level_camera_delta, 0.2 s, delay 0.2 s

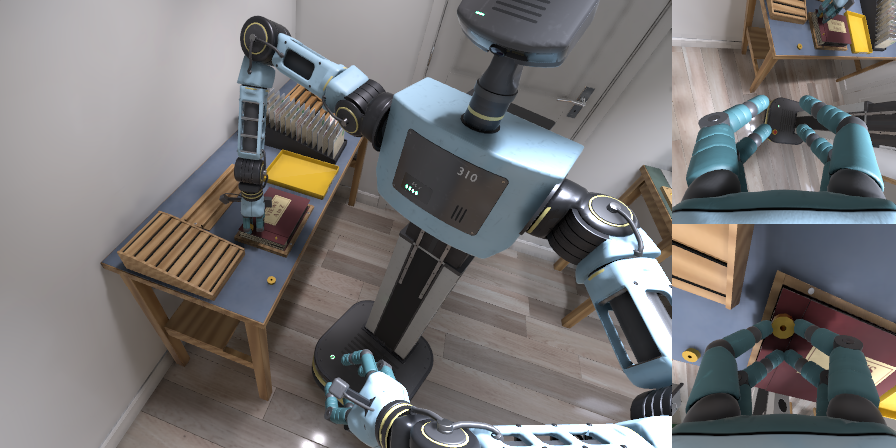R -165 805 704, 0 100 0, -6 0 100, 18, tips 18 -18 130, 19 17 131, -19 7 127, -19 -7 127. L 79 555 178, -31 74 59, 49 -41 77, 31, tips 19 24 131, 19 -23 131, -19 -23 131, -19 23 131. Base. Camera 1667, 8 73 67, 99 -11 0

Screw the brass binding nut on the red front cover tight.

R491501483500622500485t500508497i500486496m500498499r500502499 L500500500500500500501t500500500i500499500m500500500r500500500 B500500500
